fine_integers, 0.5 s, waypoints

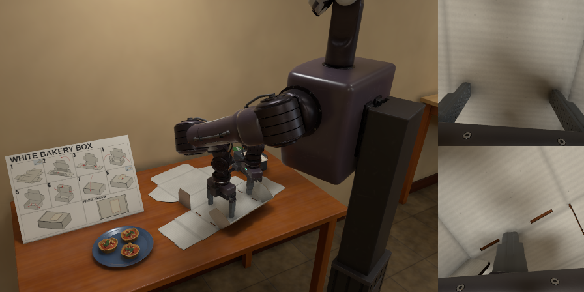R 417 -166 26, 2 4 -100, 87 -50 0, 0. L 435 -10 15, 0 -1 -100, -100 7 0, 105. Base. Camera -337 901 876, 59 -68 -44, -75 -66 2
41690,-16601,2633,-27044,-15578,-558,0,43502,-974,1481,21349,-22953,111,10495,0,0,0

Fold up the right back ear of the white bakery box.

49663,-25177,2527,-31040,-2601,-373,6,43123,-769,317,21345,-22923,40,10536,-2,15,-1
